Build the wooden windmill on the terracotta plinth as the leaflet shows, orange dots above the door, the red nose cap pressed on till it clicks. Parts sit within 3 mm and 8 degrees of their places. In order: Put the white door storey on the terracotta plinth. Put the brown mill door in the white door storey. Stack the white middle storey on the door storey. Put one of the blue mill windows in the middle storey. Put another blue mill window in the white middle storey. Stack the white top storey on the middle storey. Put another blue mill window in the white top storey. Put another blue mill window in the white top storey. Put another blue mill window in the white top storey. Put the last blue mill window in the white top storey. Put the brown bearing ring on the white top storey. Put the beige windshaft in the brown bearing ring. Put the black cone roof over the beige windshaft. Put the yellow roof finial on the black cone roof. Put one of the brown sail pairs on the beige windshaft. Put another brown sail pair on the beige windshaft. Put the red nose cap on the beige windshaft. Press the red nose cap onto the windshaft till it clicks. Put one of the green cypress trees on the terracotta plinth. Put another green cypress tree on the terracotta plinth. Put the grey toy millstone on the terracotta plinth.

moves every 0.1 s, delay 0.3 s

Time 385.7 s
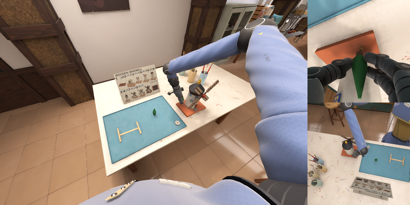C548 R563672413542591501496500600020t500478677i515519678m485521678e602530367 E497547

R500503501501500504500
R499503500
R499503499
R498503499
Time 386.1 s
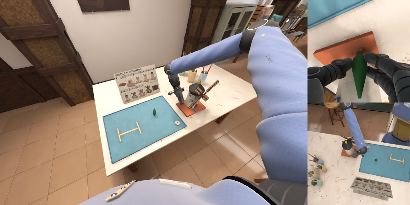C548 R563673414539592502496499600020t500478677i515519678m485521678e605531366 E497547

R499503499
R499503499
R500502499
R499502499
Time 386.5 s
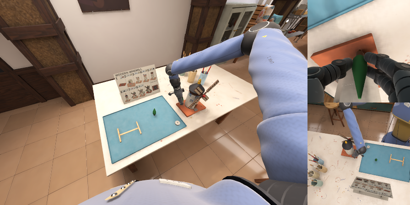C548 R563675414537593502496499600020t500478677i515519678m485521678e606532365 E497547

R499502499
R499501499
hold
hold
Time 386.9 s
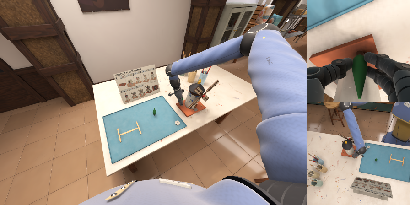C548 R563677414537593502496499600020t500478677i515519678m485521678e606534366 E497547

Rt500506498i500496499m500494499
Rt500499500i500499500m500499500
Rt500498500i500502500m500501500
Rt500497500i500503500m500503500
Rt500497500i500504500m500504500
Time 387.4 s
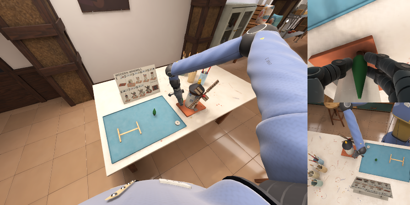C548 R563678414537593502496499600020t500478677i515519678m485521678e606534366 E497547

Rt500493500i500509500m500508500
Rt500490500i500511500m500510500
Rt500492500
hold
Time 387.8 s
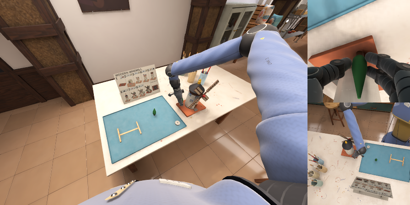C548 R563678414537593502496499600026t500475677i515522678m485524678e606534366 E497547

hold
Ri500501500
hold
hold
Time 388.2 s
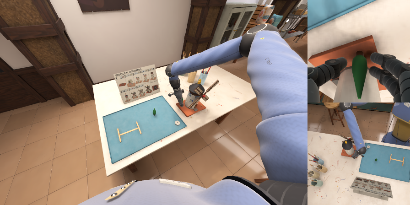C548 R563678414537593502496499600045t500465677i515533678m485533679e606534366 E497547

hold
R494486499
R489474498500498500500e497485499
R484469497500492501500e497480498
R482471495499486501500t500501500i500499500m500499500e498480497
R482476495499483500500
R484482495499482500500
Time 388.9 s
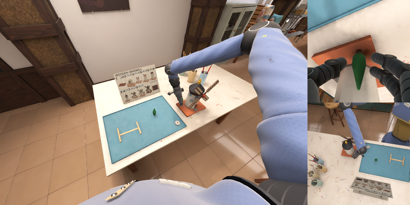C548 R561672414537593503495499600046t500465677i515533678m485534679e606530365 E497547

R486487495499482500500
R487488495499482500500
R487489495499482500500
R487490495499482501500e502491497
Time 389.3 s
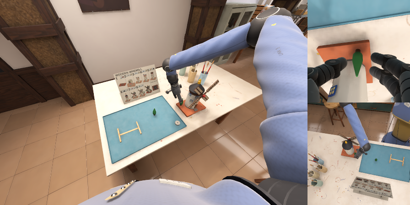C548 R554662412534593511471500596045t500466677i515533678m485533678e605522364 E497547

R486491494499482501500
R487491494499482500500
R487492494499482500500
R486492495499482500500
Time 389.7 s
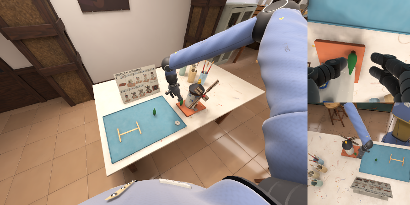C548 R548658411530594518446501584044t500466677i515532678m485533678e606517362 E497547

R486492494499482500500e503494497
R485492493499482500500e504493496
R484493493500482500500e506495496
R484493493500482500500
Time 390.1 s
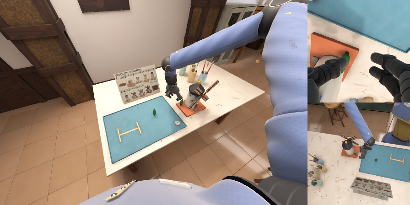C548 R542656409524594524425502566044t500466677i515532678m485533678e607514361 E497547

R484493492499482501500e515506496
R484494491499482501500e519516497
R484494492499482501500e519513496
R483495492499482501500e513506496
